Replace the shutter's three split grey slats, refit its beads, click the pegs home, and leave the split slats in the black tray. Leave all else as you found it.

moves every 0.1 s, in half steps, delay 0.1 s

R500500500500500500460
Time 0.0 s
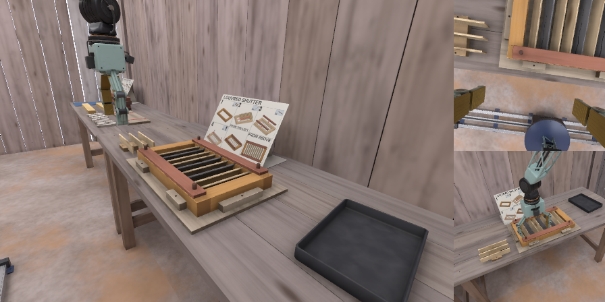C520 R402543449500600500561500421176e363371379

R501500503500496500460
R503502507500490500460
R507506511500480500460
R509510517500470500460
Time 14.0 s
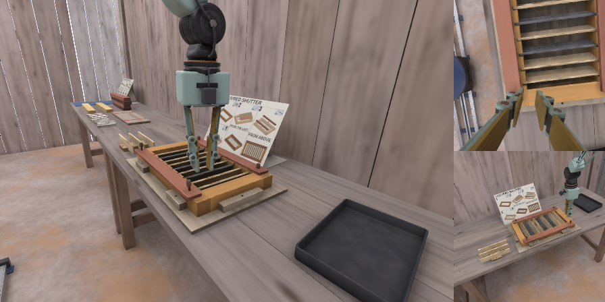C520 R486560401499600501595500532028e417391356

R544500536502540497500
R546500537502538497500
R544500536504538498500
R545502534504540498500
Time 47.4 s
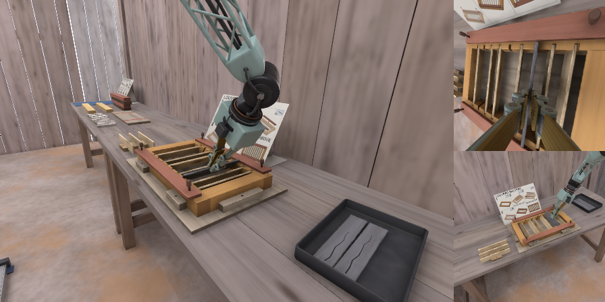C520 R491573429465582546550558435006e443423352

R529432471
R542426465495500497500
R556428457491498495500
R573448444484498488500
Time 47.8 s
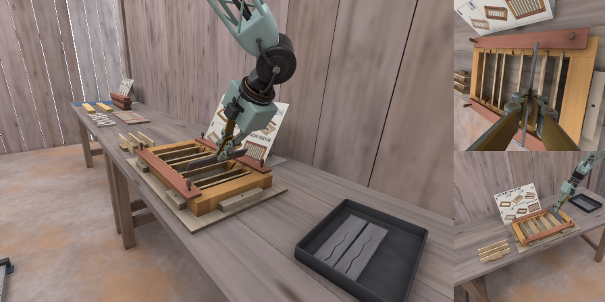C520 R500558421467584543551554434006e441415346

R586478435478498482500
R591496429474498477500
R592502427472498476500
R591502429470498475500
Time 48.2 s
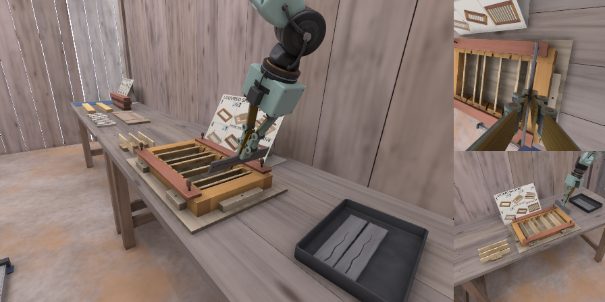C520 R518555406477593529558537427006e443416343

R593502430470498473500
R594502428470496473500
R594502428470498473500
R594504428470498473500
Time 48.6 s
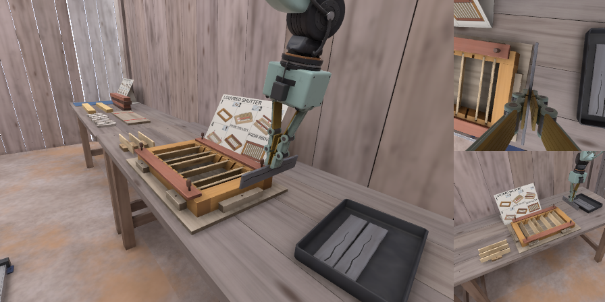C520 R537555391492599510564513424006e445419342

R592502427470498473500
R592500427468498472500
R594502428468498472500
R594502428471496471500
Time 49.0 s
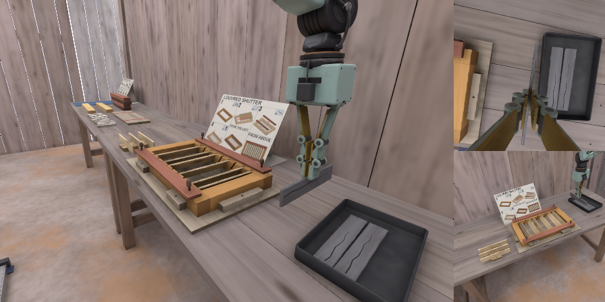C520 R556555376508599491565488425006e448425343

R594502428471496471500
R592502427470496473500
R592504431470498473500
R588520434473498475500
